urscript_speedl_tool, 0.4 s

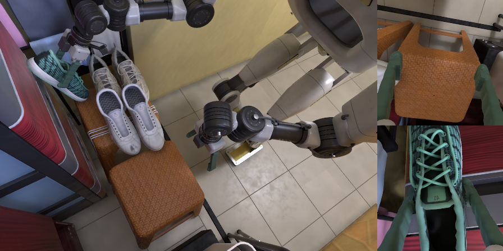R -362 758 521, -56 76 -33, 52 1 -86, 72. L 145 805 280, 0 100 0, 51 0 -86, 124. Camera 1064, 11 90 42, 99 -12 0

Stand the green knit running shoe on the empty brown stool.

speedl(in_tool([-0.040, 0.006, -0.078, 0.00, 0.00, 0.00]), a=5) # right
rq_move(128) # right
speedl(in_tool([0.038, 0.050, 0.032, 0.00, 0.00, 0.00]), a=5) # left
rq_move(0) # left
